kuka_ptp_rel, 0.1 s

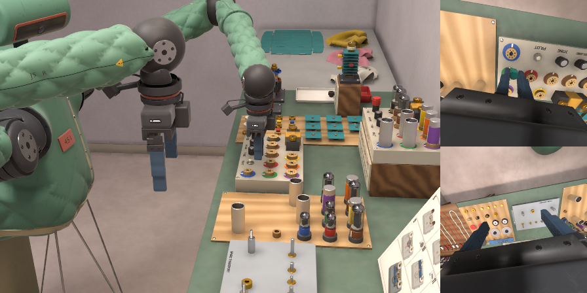R joints 15 118 5 116 124 -96 25, 507 -539 347, 0 0 -100, 0 100 0, 110. L joints 112 34 -107 116 -76 79 -110, 655 38 94, 0 0 -100, 15 99 0, 16. Torso joints 488. Base. Camera 676 -1408 793, -8 90 -42, 100 7 -3

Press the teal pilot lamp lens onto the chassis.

R: PTP_REL {A1 0.02, A2 -0.07, A3 -0.09, A4 0.04, A5 -0.08, A6 0.04, A7 0.00}
L: PTP_REL {A1 0.16, A2 1.91, A3 -0.53, A4 1.58, A5 -0.45, A6 0.06, A7 1.23}
L: GRIP(0.1)
SET_torso({t1 0.9})
